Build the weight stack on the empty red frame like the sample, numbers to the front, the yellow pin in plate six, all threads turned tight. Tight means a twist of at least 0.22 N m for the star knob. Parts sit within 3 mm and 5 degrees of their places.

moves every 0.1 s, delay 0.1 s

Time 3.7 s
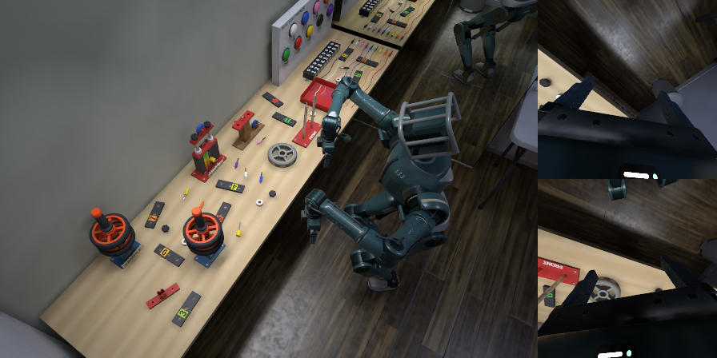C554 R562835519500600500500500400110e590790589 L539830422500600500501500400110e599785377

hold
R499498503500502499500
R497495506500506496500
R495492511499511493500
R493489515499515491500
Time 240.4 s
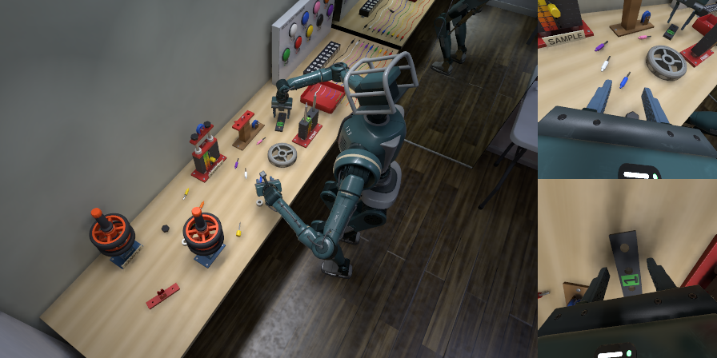C554 R515873624499600502600501495066e589806638 L492854502480554581597500524053e551824400

R500494501505471500500
R499495501505471501500
R498495502506471502500
R498494501506472503500
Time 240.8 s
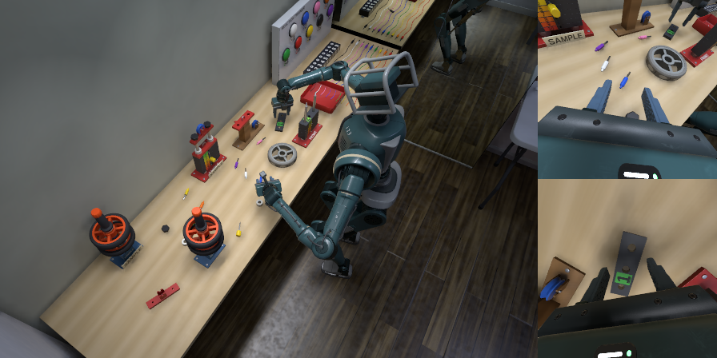C554 R515870624495600509592501538066e590804639 L492854502480554581597500524053e551824400

R498494501505472503500
R498495501505471504500
R497495501505471505500
R497495500505472505500
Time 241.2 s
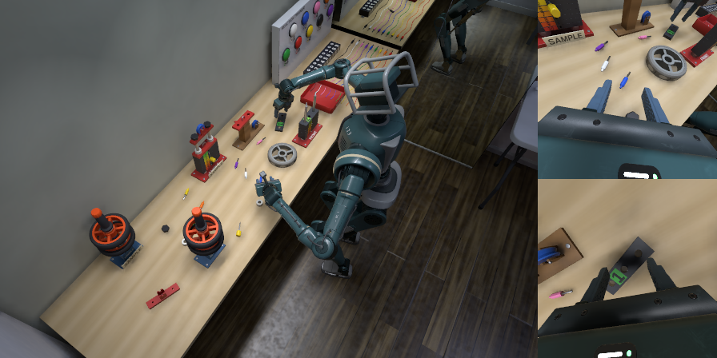C554 R514868625485598513567501574066e594802641 L492854502480554582597500524053e551824400

R497495499504471506500
R497496500503471507500e517494506
R496495500503472508500e516495505
R496494499502472509500e518496505
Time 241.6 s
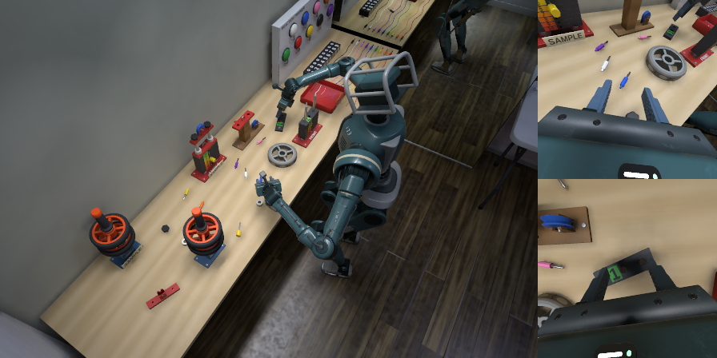C554 R513866625470595508529501596066e600800643 L492854502480554582597500524053e551824400

R497495498501472510500e517497504
R497495498500472510500
R497494498499472510500
R497494497498472510500
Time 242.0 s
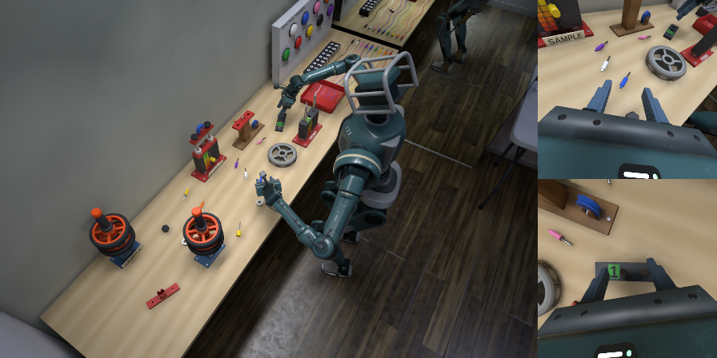C554 R511863624456590493486501599066e608800645 L492854502480554582597500524053e551824400

R498494497497473510500
R500494497496472511500
R501494497495472511500
R501494497494472510500
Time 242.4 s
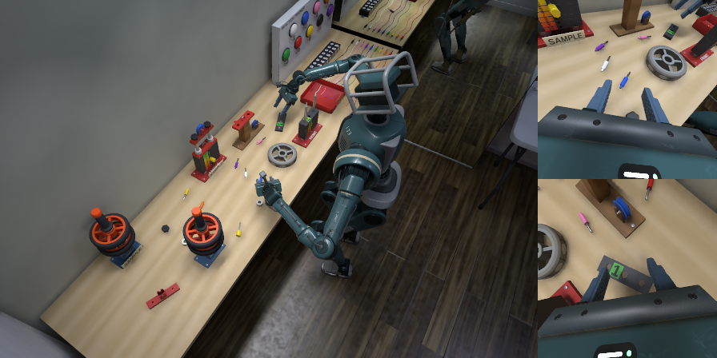C554 R511861623451581468447501585066e611801645 L492854502480554581597500524053e551824400

R502495497492472509500
R504497497491472509500
R506499498490472508500
R506501498490473507500
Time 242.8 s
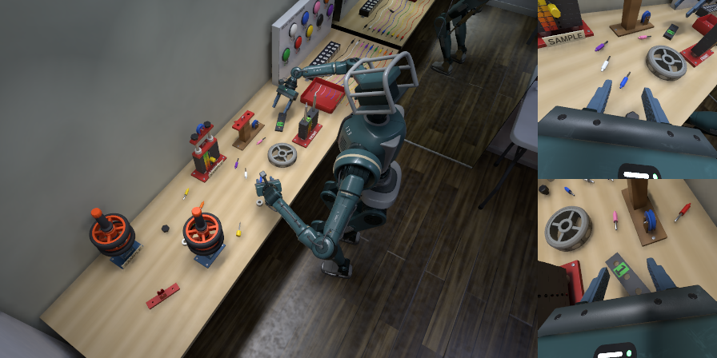C554 R512859622460569439417501556066e605807643 L492854502480554581597500524053e551824400

R506502497491476506500
R505502498492480504500
R503501499494485502500
R502501499496490501500
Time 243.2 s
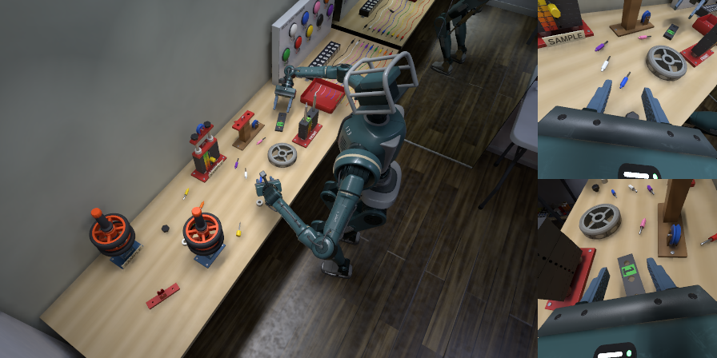C554 R515860621478558421404501527066e595811639 L492854502480554581597500524053e551824400

hold
R501501500500499500500
hold
hold
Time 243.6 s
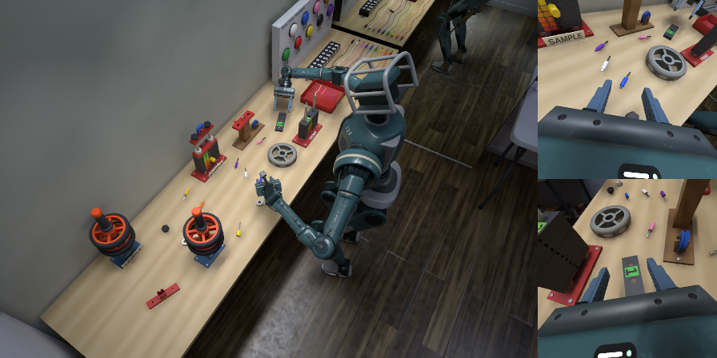C554 R515860621485554417402500518066e590812637 L492854502480554581597500524053e551824400

R500508500
R499517501
R499526501
R499530501500501499500
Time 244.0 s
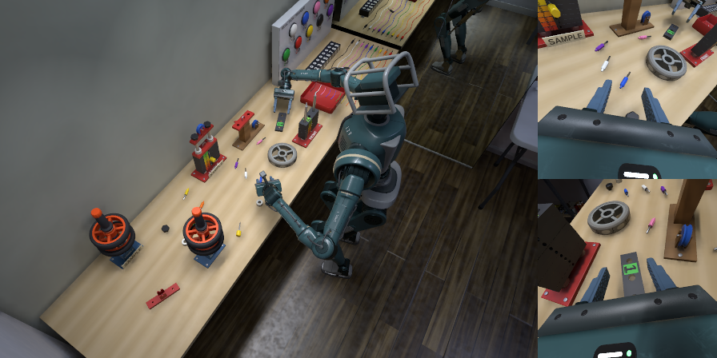C554 R515867621485555418402501518066e588815634 L492854502480554581597500524053e551824400

R499528501
R500523501
R500516500
R499510500
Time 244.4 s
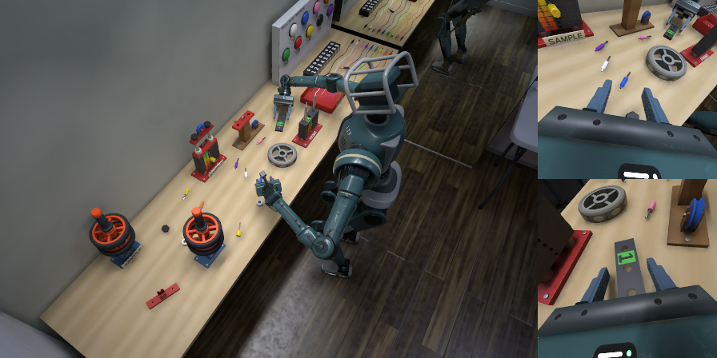C554 R515877621485555418402501519066e583819630 L492854502480554581597500524053e551824400

R500505500
hold
hold
hold
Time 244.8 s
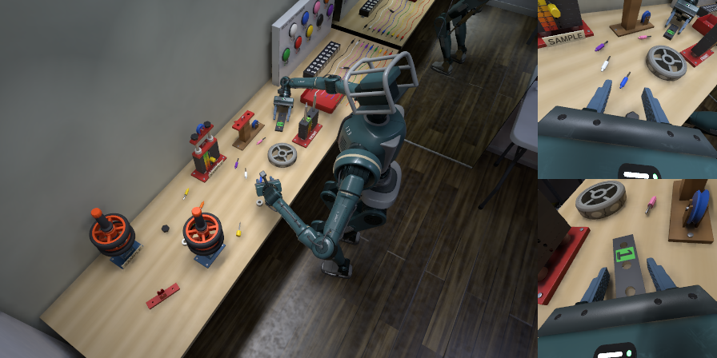C554 R515878621485555418402501519066e582819629 L492854502480554581597500524053e551824400

hold
R499500500500500500463
R499501500
R500501500
hold
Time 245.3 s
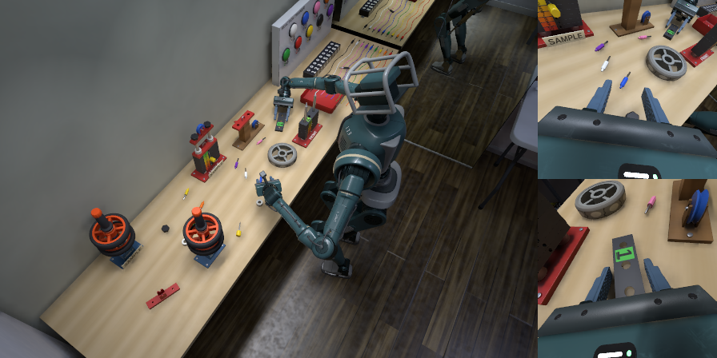C554 R515879621485555418402501519048e582819629 L492854502480554581597500524053e551824400

R500500500500500500460
R500500500500500501490
R500498500500500501490
R500492500500500500490
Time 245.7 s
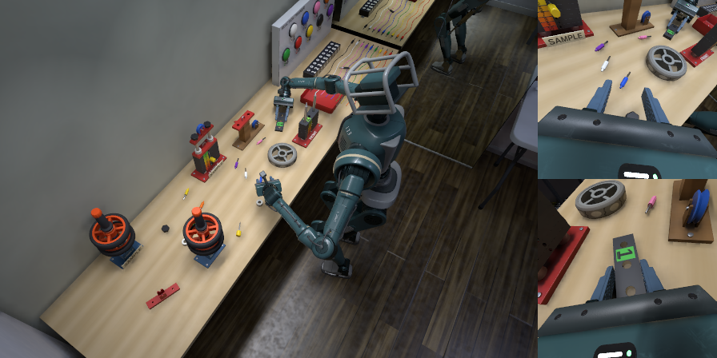C554 R515879621485555418402501519044e582820629 L492854502480554581597500524053e551824400

R500483500
R500473500
R502466499
R505458497e521481518
